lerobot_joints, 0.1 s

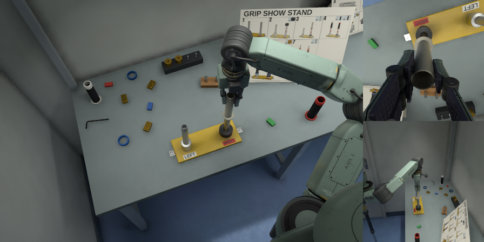R joints 58 119 -69 102 -57 103 69, 650 12 1067, 0 -1 -100, 28 96 -1, 24. Torso joints 617. Base. Camera 188 280 1893, 47 -10 -88, -32 -94 -6
{"j1.pos": 58.0, "j2.pos": 118.6, "j3.pos": -68.9, "j4.pos": 102.0, "j5.pos": -57.1, "j6.pos": 102.8, "j7.pos": 69.2, "grip.pos": 20, "t1.pos": 616.9, "forward.pos": 0.0, "left.pos": 0.0, "turn_left.pos": 0.0}

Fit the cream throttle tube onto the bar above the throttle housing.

{"j1.pos": 57.2, "j2.pos": 113.9, "j3.pos": -68.5, "j4.pos": 104.9, "j5.pos": -60.9, "j6.pos": 103.3, "j7.pos": 65.3, "grip.pos": 0, "t1.pos": 616.4, "forward.pos": 0.0, "left.pos": 0.1, "turn_left.pos": 0.0}
